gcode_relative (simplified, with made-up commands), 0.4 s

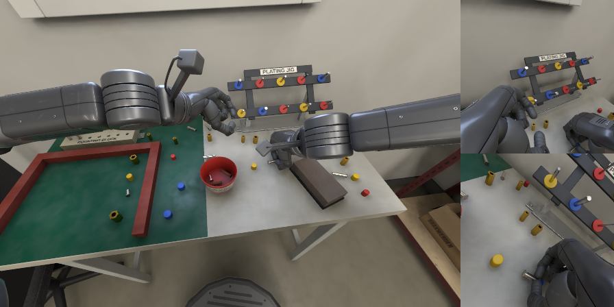R 487 -77 -2, 0 0 -100, 96 29 0, 0, tips 18 36 105, 19 53 108, 6 44 69, -10 40 61, -21 39 55. L 483 41 136, 8 -68 -73, -100 -6 -6, 11, tips 17 -29 106, 18 -66 108, 6 -43 74, -10 -40 66, -21 -39 60. Base. Camera 160 11 408, 64 9 -76, 12 -99 -2

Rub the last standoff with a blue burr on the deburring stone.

T1 G91 G1 X-2.7 Y-8.4 Z32.5 A2.4 B0.6 C-0.5 S0.2
T1 M100 (thumb) -0.4 1.2 -0.3
T1 M100 (index) -0.1 -1.3 -0.8
T1 M100 (middle) 0.1 0.1 -4.3
T1 M100 (ring) 0.1 0.4 -1.3
T1 M100 (little) -0.7 0.1 -2.4
T2 G91 G1 X0.0 Y0.0 Z0.0 A0.0 B0.0 C0.0 S10.5
